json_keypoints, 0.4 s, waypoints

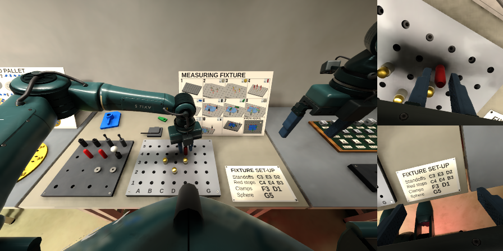R 332 -306 242, 0 0 -100, 0 -100 0, 110. L 412 12 59, 0 0 -100, 26 -97 0, 29. Base. Head 0 44. Camera 111 0 479, 72 0 -69, 0 -100 0
{"right": {"points": [331.7, -305.8, 362.4, 332.2, -241.3, 242.2, 332.2, -371.3, 242.6]}, "left": {"points": [412.0, 12.4, 178.6, 418.4, -11.5, 58.7, 405.8, 35.4, 58.5]}, "base": [0.0, 0.0, 0.000], "head": [0.000, 0.767]}

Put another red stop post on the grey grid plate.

{"right": {"points": [331.8, -305.6, 362.6, 332.3, -241.0, 242.4, 332.3, -371.0, 242.9]}, "left": {"points": [411.7, 18.5, 206.1, 417.9, -5.6, 86.3, 405.4, 41.2, 86.0]}}
